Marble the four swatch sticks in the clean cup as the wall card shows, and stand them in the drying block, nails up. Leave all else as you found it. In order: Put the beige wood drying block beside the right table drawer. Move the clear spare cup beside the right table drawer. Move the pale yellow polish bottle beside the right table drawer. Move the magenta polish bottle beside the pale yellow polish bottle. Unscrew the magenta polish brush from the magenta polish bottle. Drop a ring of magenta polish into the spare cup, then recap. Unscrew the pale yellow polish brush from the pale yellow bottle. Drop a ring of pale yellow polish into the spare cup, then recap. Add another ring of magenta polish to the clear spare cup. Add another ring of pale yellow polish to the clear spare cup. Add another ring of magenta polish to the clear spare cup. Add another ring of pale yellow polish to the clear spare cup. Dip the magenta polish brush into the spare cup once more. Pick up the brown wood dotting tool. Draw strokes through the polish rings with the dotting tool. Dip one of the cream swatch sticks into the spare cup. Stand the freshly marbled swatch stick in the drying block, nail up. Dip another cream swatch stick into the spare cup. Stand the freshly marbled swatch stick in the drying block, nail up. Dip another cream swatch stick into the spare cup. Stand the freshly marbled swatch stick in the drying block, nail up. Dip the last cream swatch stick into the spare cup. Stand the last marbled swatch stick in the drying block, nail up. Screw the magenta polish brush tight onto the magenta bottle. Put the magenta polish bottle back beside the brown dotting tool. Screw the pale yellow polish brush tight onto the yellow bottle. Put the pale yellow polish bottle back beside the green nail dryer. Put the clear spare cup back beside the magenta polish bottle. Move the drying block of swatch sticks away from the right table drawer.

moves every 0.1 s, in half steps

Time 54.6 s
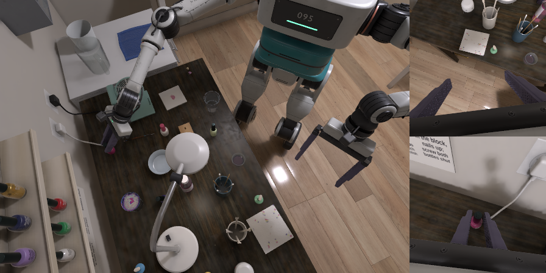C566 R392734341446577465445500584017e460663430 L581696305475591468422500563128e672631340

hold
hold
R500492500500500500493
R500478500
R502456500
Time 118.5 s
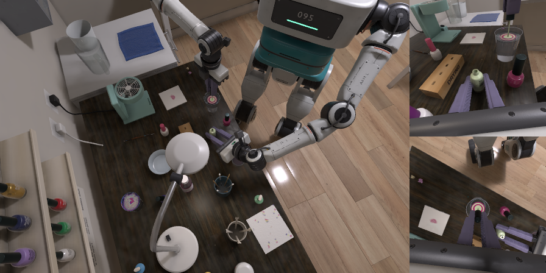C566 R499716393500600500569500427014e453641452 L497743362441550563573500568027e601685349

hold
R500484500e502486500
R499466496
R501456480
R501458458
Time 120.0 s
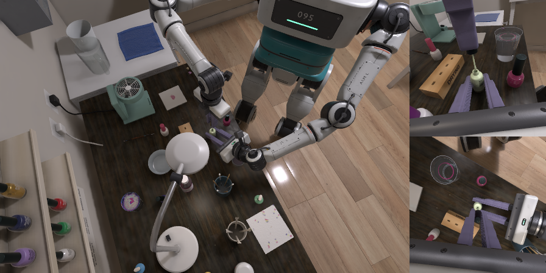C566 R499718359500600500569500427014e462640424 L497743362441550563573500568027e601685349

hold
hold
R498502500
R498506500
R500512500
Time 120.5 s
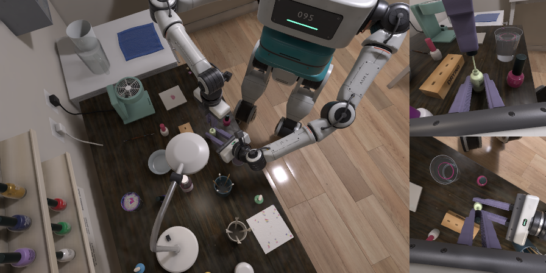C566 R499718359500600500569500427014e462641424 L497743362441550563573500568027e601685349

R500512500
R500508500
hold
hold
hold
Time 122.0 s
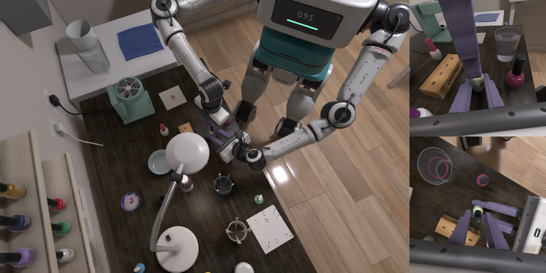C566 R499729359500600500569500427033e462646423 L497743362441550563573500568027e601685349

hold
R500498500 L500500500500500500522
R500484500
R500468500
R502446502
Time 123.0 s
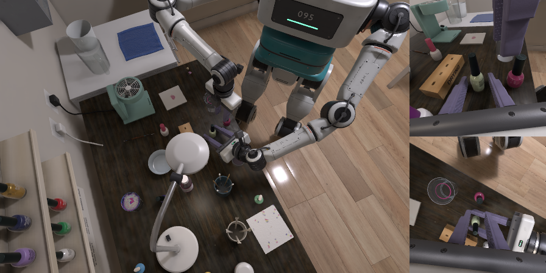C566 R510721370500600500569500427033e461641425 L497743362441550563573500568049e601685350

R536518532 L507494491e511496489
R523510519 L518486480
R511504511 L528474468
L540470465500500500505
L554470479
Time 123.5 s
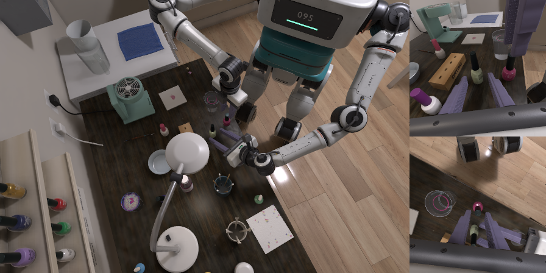C566 R515723373500600500569500427033e462641424 L504738355441550563573500569050e608683344

L565478504
L572488529
L570496545
L549504550
L524510545
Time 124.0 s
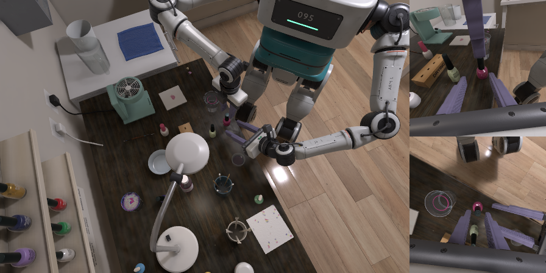C566 R515723373500600500569500427033e461641424 L520736365440550563573500569054e631684339

L502512534
L493510521
L493506509
hold
hold
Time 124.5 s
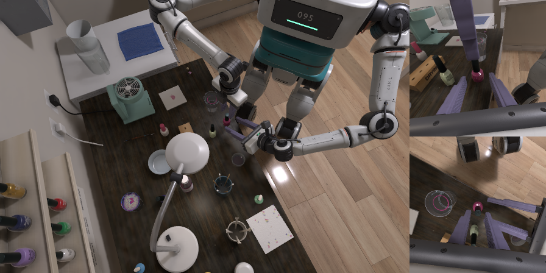C566 R515723373500600500569500427033e461641424 L519738368441550563573500568054e631685339

hold
R500512500 L491508509
R500526500 L482516518
R500536500 L475522527
R500540500 L472522530
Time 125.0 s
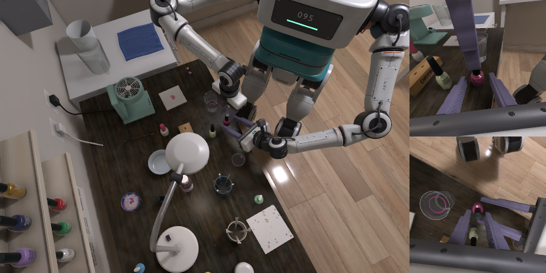C566 R515728373500600500569500427033e462644424 L516741372441550563573500568054e628687341

R500532500 L477520525
R500522500 L484514516
R500512500 L491506507
hold
L500500500
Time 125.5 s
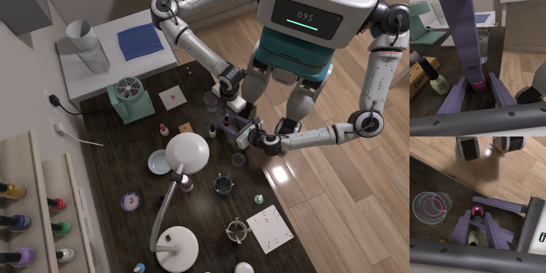C566 R515733373500600500569500427033e462646423 L512744376441550563573500568054e624689343

R500500500500500500478 L500500500500500500473
hold
hold
hold
hold
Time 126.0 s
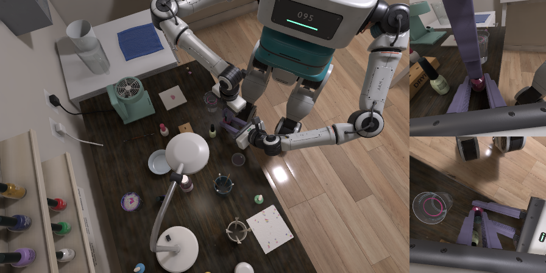C566 R515733373500600500568500427016e462646423 L512744376441550563573500568032e624689343

hold
R500496500500500500493 L500500500500500500495
R500486500
R500470500
R500446500
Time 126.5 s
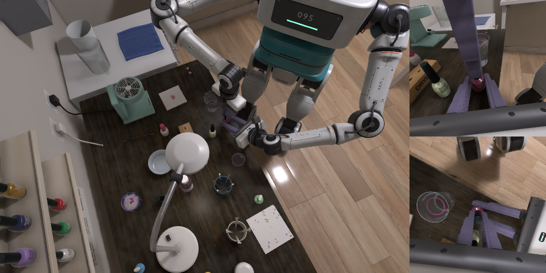C566 R514731374499600501568501427016e462645423 L512741376440549564573500568031e624689343

R499426504
R481426525500500500504
R462444549
R448454567
R445462572
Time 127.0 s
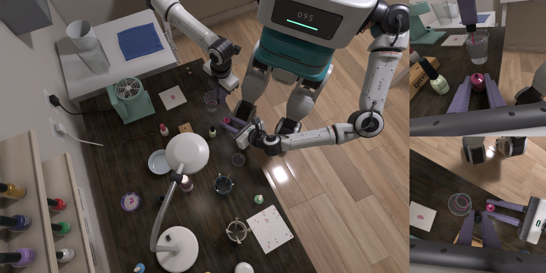C566 R506713385500600499569499427016e456638437 L512744376441550563573500568031e624689343

R452478563
R464500549
R479522527
R493536509e497506508
R500534500
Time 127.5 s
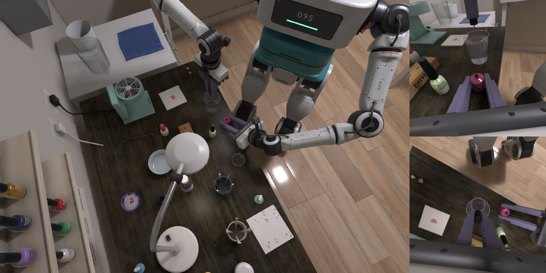C566 R499717393500600500569500427016e453640452 L512744376441550563573500568031e624689343

R500522498
R500512500
hold
hold
hold
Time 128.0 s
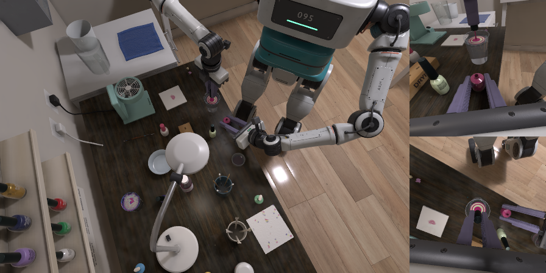C566 R499719393500600500569500427016e453641451 L512744376441550563573500568031e624689343

R500486500
R500470498
R507460489
R519462475
R536490453
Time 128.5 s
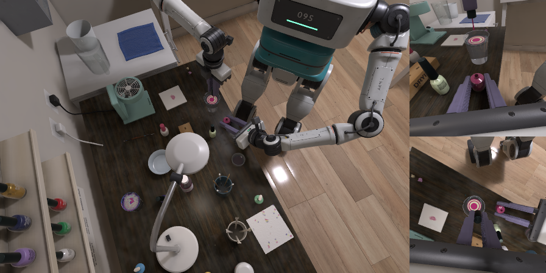C566 R502711389499600500568500427016e453638448 L512744376441550563573500568031e624689343

R552522435
R555536430
R548534437
R533536455e523508447
R519540473
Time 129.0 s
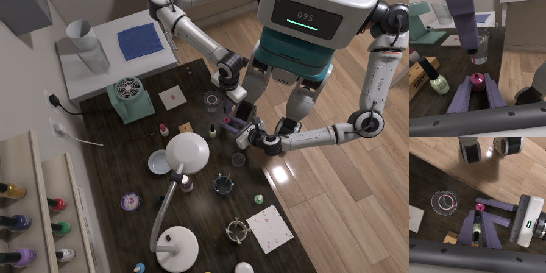C566 R514721374499600501569501427016e461640426 L512744376441550563573500568031e624689343

R509534489
R504526498
R500512500
hold
hold
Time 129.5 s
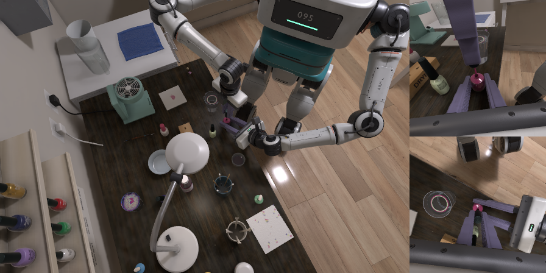C566 R515725373500600500568500427016e462642424 L512744376441550563573500568031e624689343

R500502500
R500508500
R500512500
R500512500
R500508500
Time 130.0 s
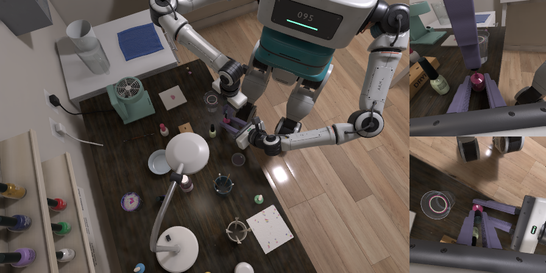C566 R515727373500600500569500427016e462643424 L512744376441550563573500568031e624689343

hold
hold
hold
R498512500
R498524500
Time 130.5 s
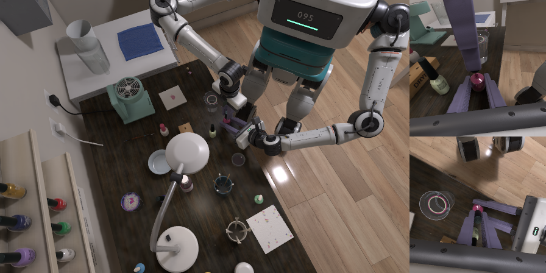C566 R514729373500600500568500427016e462644424 L512744376441550563573500568031e624689343

R500528500
R502522500500500500518
R500512500
hold
hold
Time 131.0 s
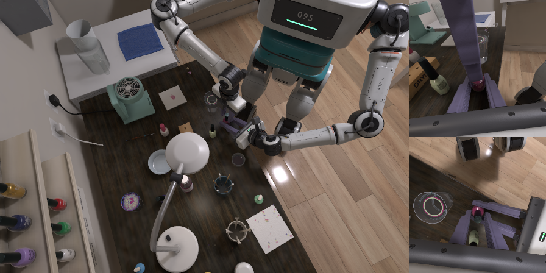C566 R514733373500600500569500427034e462646423 L512744376441550563573500568031e624689343

hold
hold
R500498500 L500500502500500500523
R500486500
R500468500
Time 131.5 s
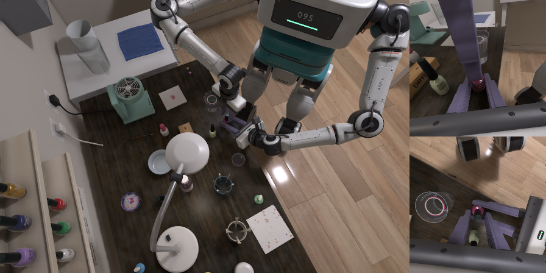C566 R514731373500600500569500427034e462646423 L512744376441550563573500568031e624689343

R500444498
R493432493
R468450472
R445478449
R440496445 L500500498
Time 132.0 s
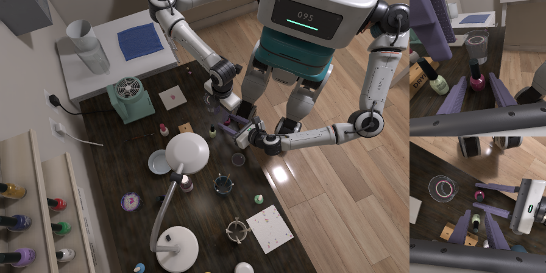C566 R508720367500600500568500427034e461641425 L512744376441550563573500568054e624689343

R450502454e505498491 L502498498
R465502466498500500500 L509492491
R479500479 L516486482
R489500491 L528476468
R496500497 L535468457500500500495
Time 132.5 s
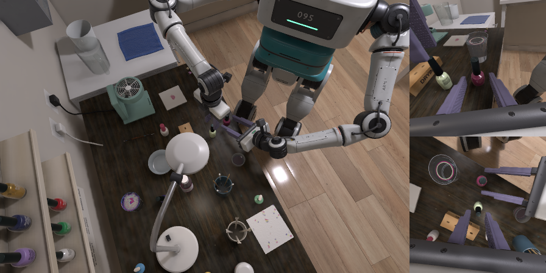C566 R499720359500600500569500427034e462641424 L516741372441550563573500569054e627687341

L517470445
L492476439e479478491
L463482434
L445490436
L444500459
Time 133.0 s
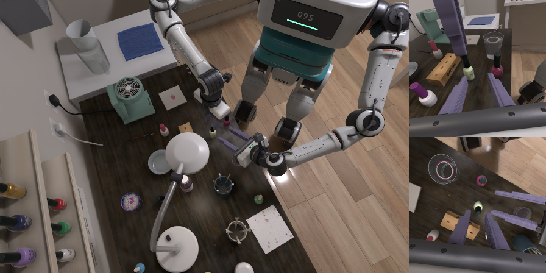C566 R499720359500600500568500427034e462641424 L510735354441550563573500568049e619682340

L453508480
L467512498
L481512509
hold
hold
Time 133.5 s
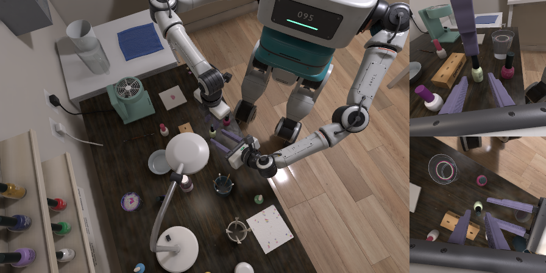C566 R499720359500600500568500427034e462641424 L504737354441550563573500568049e609682344

hold
L500500500
R500502500 L498502502
R500512500 L491508509
R500522498 L482514518
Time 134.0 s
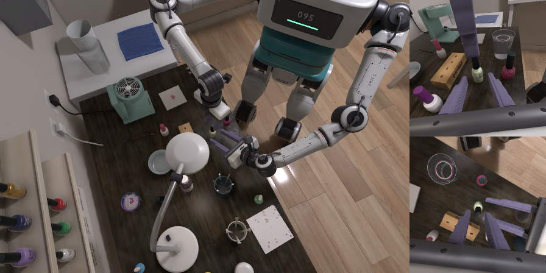C566 R499721359500600500568500427034e462641424 L503738355441550563573500569049e608683344

R500534498 L473520528
R500540498 L470524530
R500534500 L475522525
R500522500 L484514516
R502510500 L493506509
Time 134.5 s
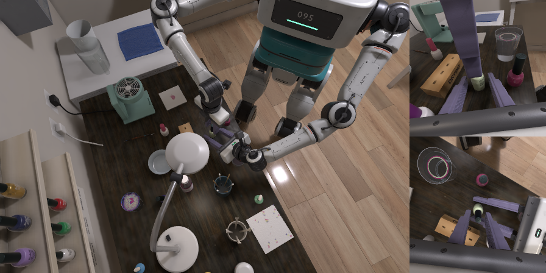C566 R499729359500600500568500427034e462645422 L497743362441550563573500568049e602685349

R502502500500500500475 L497502504500500500474
R500500500
hold
hold
hold
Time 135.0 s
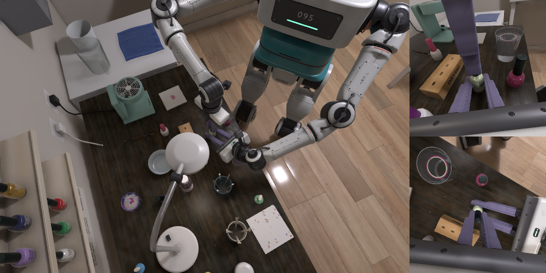C566 R499730359500600500568500427015e462646422 L497743362441550563573500569028e601685349

hold
R500498500
R500486500500500500494 L502500498500500500494
R500470500
R502446500
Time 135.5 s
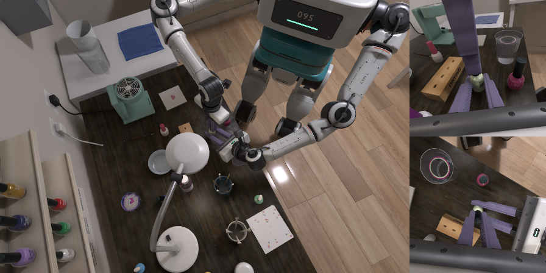C566 R499728359499600500568500427014e462645423 L496741362440549564573500568027e601685349

R502424502
R502414514
R499436540
R499456573e477472557
R501472599
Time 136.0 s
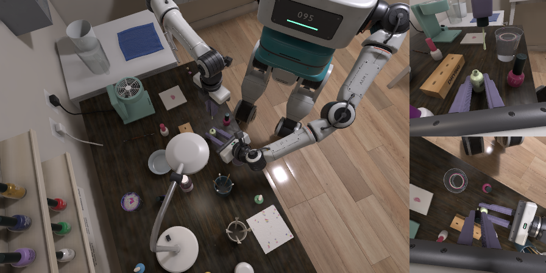C566 R499711368500600499568500427014e459637431 L497743362441550563573500568027e601685349

R500482607
R499486603
R501498585
R500512563
R498530534
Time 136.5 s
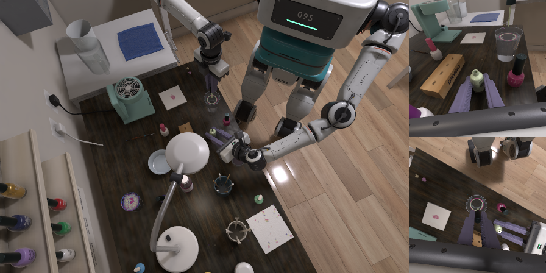C566 R499709392500600499568500427014e453637451 L497743362441550563573500569027e601685349

R500540512
R500534502
R500524498
R500512498
hold
